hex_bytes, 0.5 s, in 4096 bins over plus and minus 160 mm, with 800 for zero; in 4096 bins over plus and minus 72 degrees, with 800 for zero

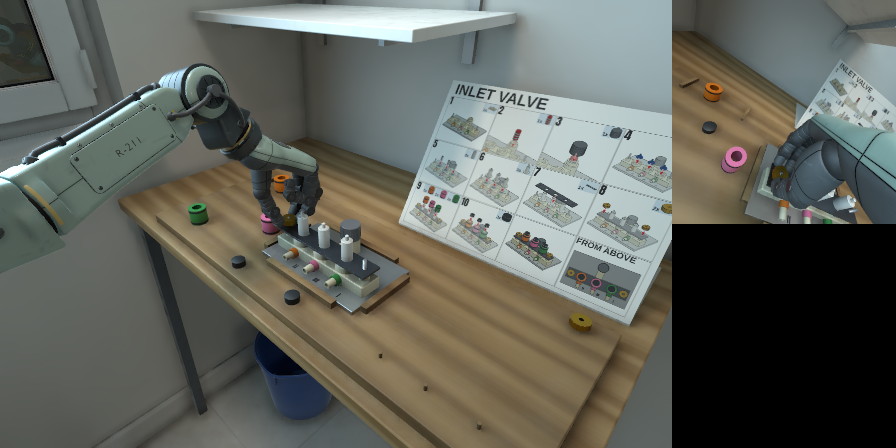R -91 357 629, 1 100 1, 82 -2 57, 17, tips 19 38 148, 31 72 150, 8 74 150, -13 50 68. Base. Camera 448, -1 52 86, 100 2 0

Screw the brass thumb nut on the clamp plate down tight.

8067FE8037FA7EFADFFBE8008008008008008008008008007F380B7F8800800800
